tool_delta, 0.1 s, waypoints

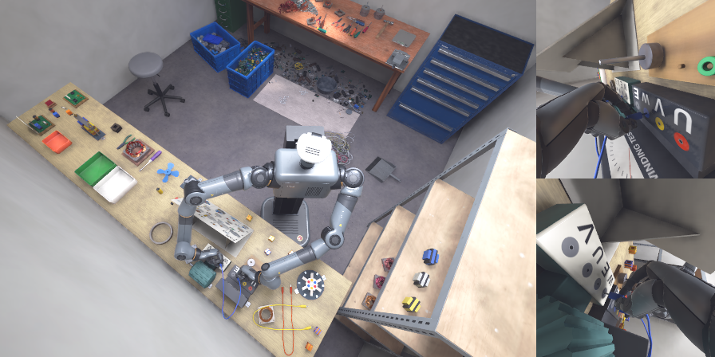R -229 1424 159, 49 60 -63, 77 3 64, 0, tips 24 40 123, 25 63 123, 6 40 65, -13 37 60. L -120 1424 84, -67 60 -44, 51 -7 -86, 0, tips 25 -41 123, 25 -64 125, 6 -40 65, -13 -37 59. Base. Camera 1517, 2 90 43, 100 -2 0

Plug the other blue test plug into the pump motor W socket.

R500500501t503518492i499484495m500501501r500500501 L500500501t502480492i499518494m500500500r500500500 B500500500
